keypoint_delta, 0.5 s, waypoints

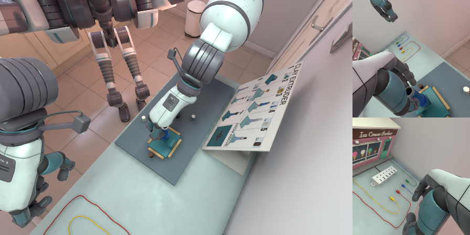R -247 430 37, 0 100 0, -38 0 -93, 18, tips 24 32 134, 26 85 135, 8 54 93. L -9 518 242, 0 100 1, 65 -1 76, 31, tips 22 -32 153, 34 -83 154, 9 -84 155. Camera 689, 5 88 47, 100 -6 0

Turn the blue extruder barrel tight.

R500500500501500504498500495t500500500i499500500m500500500 L499499502474500514527499481t500500500m500500500
